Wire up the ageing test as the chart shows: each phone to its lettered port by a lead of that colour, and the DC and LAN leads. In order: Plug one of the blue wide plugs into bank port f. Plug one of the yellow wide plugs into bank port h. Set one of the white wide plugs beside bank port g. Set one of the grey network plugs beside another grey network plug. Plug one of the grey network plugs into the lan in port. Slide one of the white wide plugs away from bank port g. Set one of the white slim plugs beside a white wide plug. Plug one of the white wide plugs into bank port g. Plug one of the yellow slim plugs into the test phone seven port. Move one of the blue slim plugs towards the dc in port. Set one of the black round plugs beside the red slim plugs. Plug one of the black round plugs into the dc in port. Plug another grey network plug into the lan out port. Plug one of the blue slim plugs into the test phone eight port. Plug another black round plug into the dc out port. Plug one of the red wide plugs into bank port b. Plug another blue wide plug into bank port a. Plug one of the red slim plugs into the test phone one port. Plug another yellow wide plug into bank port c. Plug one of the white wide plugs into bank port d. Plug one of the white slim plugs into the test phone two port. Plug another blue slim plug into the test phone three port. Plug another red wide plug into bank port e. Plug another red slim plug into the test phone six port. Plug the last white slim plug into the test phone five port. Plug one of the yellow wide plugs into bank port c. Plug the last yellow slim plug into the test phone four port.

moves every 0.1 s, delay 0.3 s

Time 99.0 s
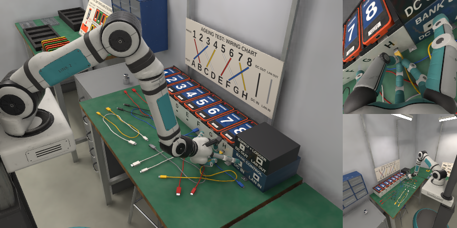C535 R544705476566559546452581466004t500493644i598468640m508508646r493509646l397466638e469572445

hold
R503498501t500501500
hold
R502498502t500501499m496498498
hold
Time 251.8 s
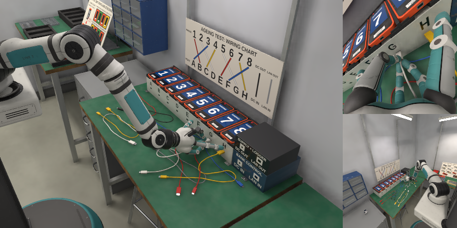C535 R533704495577543548463590478005t500491644i600468639m507509645r493509644l400467639e432591475

Rt500501500i499500500l499500499
Ri500500499l501500501
Ri501500499
Ri502500499l501500501
R505498504
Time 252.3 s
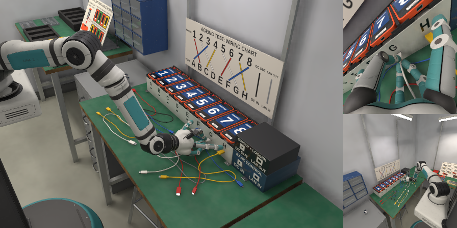C535 R533704496579535549470594482005t500491644i596469641m506510645r494509643l401468640e432595474

R503498503l499500499
R501498502
R499498500500500500500
R499498500499500501500l501500500
R499498500499500502500l501500500
R498497501499500502500
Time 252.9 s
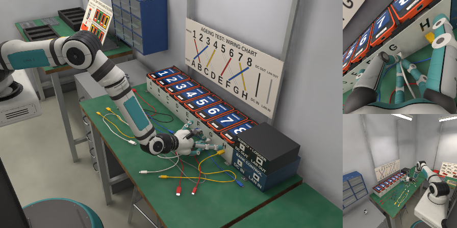C535 R533704496580535549470594482005t500491644i598468640m506510645r494509644l401468640e432595474

R498497500498500502500
R498497500498500503500m500499500
R498496500498500503500t500499500m500500499
R497495500497500504500m500500499r500500499
R496492499496500506500m499499499
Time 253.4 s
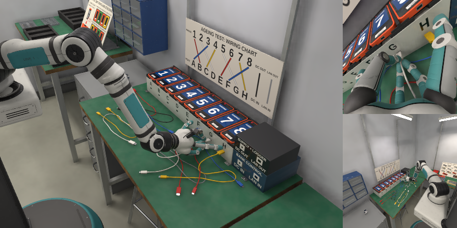C535 R533704495578539548466592479005t500492644i598468640m507510646r494509644l402468640e432592475

R493487497494500511500m499499499
R492483496492499514500t500498500m500500499r499501500
R492484496492500512500t500492501i505498497m503504499r496506501l495498497
R494489497494500509500t500490502i509497494m505506501r495507502l490497493
R497494498496500505500t500491502i511496492l489497492
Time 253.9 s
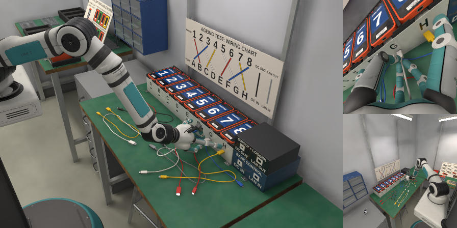C535 R531701494572553545455585472007t500491644i598469640m508511646r493510644l402468640e430585476

R499497499t500495502i509497493l491498494
Rt500497501i506498495m501502501r499502501l494498495
Ri504499497r499501501l496499497
Ri502499498r499501501l498499498
hold
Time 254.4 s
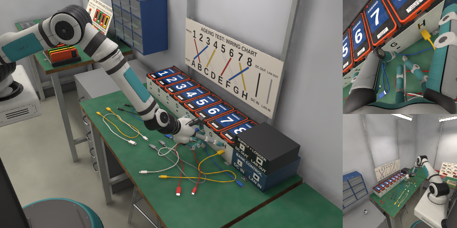C535 R529697493565564540446577466025t500479646i610464632m512517646r488516646l390465632e426576478

R499498500500500501500
R500495501498498504500t500501500i502499498m500499500l498499498
R502492502495497507500i502500498m499498500r501498500l498499498
R503490502494497509500m499499499r501499499
R503491502494497509500t500504498i499501501m497496498r503496498l501500500
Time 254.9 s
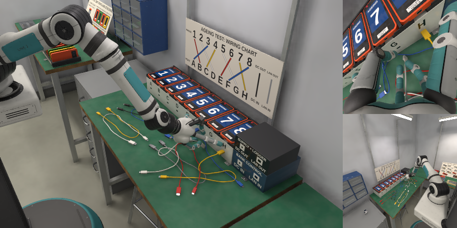C535 R529697493564565540444576466027t500478646i611464631m512517647r487517647l390464632e426576478

R501495500496498506500t500503500i501500499m498498500r502498500l499500499
R500499499t500504501m498497501r502497501
R499501499
R499501500t500504500m497496500r503496500
R499501500t500505500m497496500r503496500l497499497
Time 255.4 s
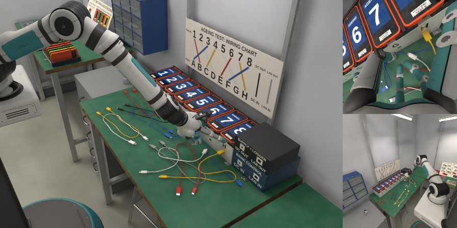C535 R530694493553576537437565456020t500482646i612464630m510514646r489515646l391464633e426574480

R499502500t500502499i499500501m499498499r501498499
R499503500t500506497i496501503m497496497r503496497l499500499
R499504500t500503500i500499500m498498500r502497500l497499497
R499508500t500503501i501499499m498498501
R499511500t500502502m498498501r502498501
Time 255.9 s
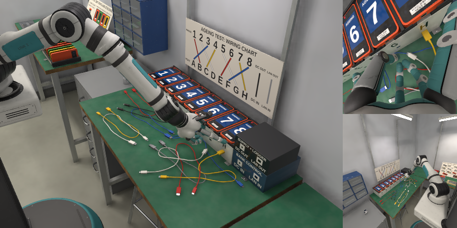C535 R530696493553576537437565457010t500487646i613464629m508510646r492510646l390464632e426575480

R498512499t500504500m497496500r504496500
R497511498t500505500m495495502r505494502
R496508498t500502499m495495501r505495501l498499498
R495507498t500506497i497501502m494495495r505495494l499500499
R495508497t500509495i494502505m492491493r508491492l503501502
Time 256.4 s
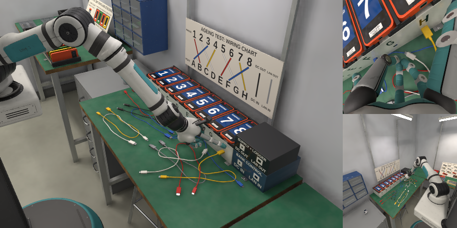C535 R530701493553576537437564457002t500493647i613463629m507507648r493507648l389464631e428578479

R495508497t500507497i494502505m494495495r506495494l507502506
R496507498t500503499i494502505m495496497r505496497l504501504
R496507498i494502504
R497506499i495502504l498500499
R498505500i496501503l498499498
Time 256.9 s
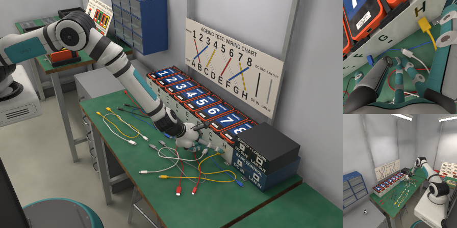C535 R528706491553576537437565457000t500496646i607465634m506506649r493506649l395466637e429581478

R498504502i498501502m495496497l498499498
R497502504
R496501505l502501501
R496499504t500502498
R496495502t500500499i503499498m496498497r504497497l499500500
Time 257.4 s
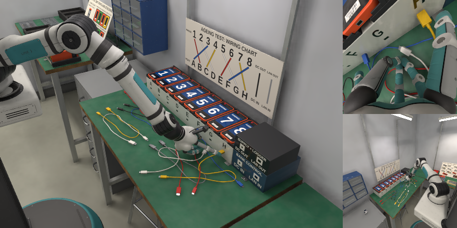C535 R527710492553576537437565457000t500495646i601467638m506506649r493506650l395466636e430583478

R497491501t500498500i508497494m497499497r503499497l494498495
R498489500t500494501i511496491m501505499r500503498l491497493
R498489500t500497501m499501498r502501498
R500491500500501500500t500495500m500503498r500503498
R501495500t500499500m499501499r501501499
